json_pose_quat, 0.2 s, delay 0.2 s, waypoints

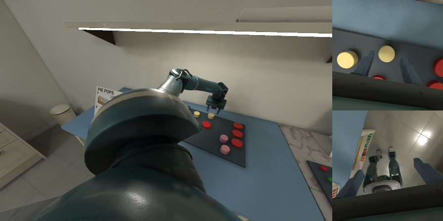R 327 -131 403, 0 0 -100, 0 -100 0, 110. L 525 592 78, 20 22 -96, 71 -70 -2, 57. Base. Head 75 39. Camera 51 83 570, 20 76 -62, 97 -25 0
{"right": {"position": [0.327, -0.131, 0.403], "rotation": [0.001, -1.000, 0.000, 0.000], "gripper": 0.110}, "left": {"position": [0.525, 0.592, 0.078], "rotation": [0.065, -0.913, -0.379, -0.135], "gripper": 0.057}, "base": [0.000, 0.000, 0.000], "head": [1.316, 0.674]}

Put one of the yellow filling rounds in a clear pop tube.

{"left": {"position": [0.528, 0.595, 0.045], "rotation": [0.065, -0.913, -0.381, -0.133], "gripper": 0.050}, "head": [1.314, 0.674]}
